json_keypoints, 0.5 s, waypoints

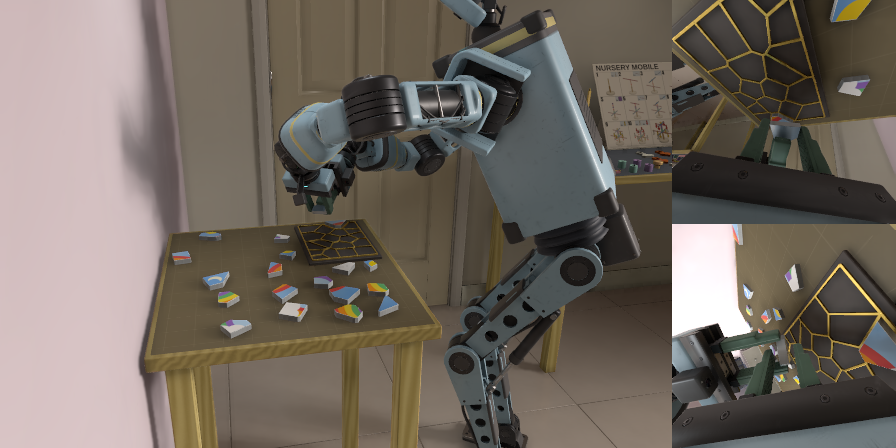R 432 258 90, 0 83 -56, 0 -56 -83, 27. L 432 278 90, 0 -55 -83, 100 0 1, 39. Base. Camera -123 1465 542, 37 -86 -35, -92 -39 -1
{"right": {"points": [432.2, 158.3, 156.8, 431.9, 271.0, 109.2, 432.0, 244.3, 69.9]}, "left": {"points": [431.8, 344.1, 190.0, 461.8, 277.4, 90.3, 402.4, 277.6, 90.0]}, "base": [0.0, 0.0, 0.000]}

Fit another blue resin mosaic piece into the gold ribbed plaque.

{"right": {"points": [440.8, 42.6, 238.9, 440.5, 142.8, 168.8, 440.4, 108.6, 135.9]}, "left": {"points": [383.1, 306.1, 200.2, 431.7, 275.6, 91.3, 384.5, 248.4, 91.5]}, "base": [-0.1, 0.2, 0.000]}
